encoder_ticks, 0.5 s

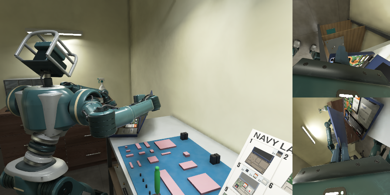R joints 84 140 -82 127 -13 69 11, 228 -370 227, 55 77 -31, -23 -21 -95, 5. L joints 96 0 -120 45 -43 59 -129, 604 -44 25, 3 -42 -91, 34 -85 40, 0. Torso joints 307. Base. Camera -634 -749 490, 93 31 -21, 32 -95 -1
3003,3644,1110,3489,1896,2834,2173,5,3143,2052,688,2557,1557,2714,579,0,307,0,0,2048

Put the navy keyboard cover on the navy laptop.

3007,3645,1104,3488,1900,2834,2169,0,3169,2077,678,2655,1542,2668,630,0,307,0,0,2048
